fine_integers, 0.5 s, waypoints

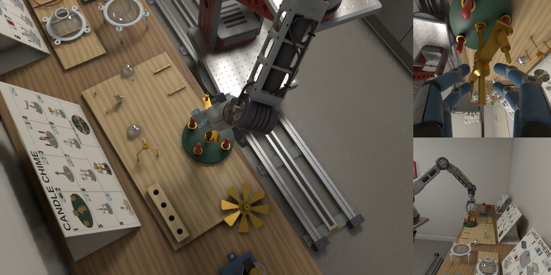R 508 -483 168, -51 -12 -85, 21 -98 1, 38, tips 18 -27 147, 18 27 147, -18 27 147, -18 -26 147. Base. Camera 928 -747 1143, -34 22 -92, 39 92 7
50824,-48290,16777,29454,3133,-8362,3805,1846,-2697,14668,1842,2708,14690,-1842,2676,14687,-1842,-2646,14685,0,0,0

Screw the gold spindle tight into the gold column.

50818,-48261,16752,29455,3138,-8355,2311,1845,-1900,14666,1842,1819,14691,-1842,1787,14688,-1842,-1758,14687,-10,-2,0
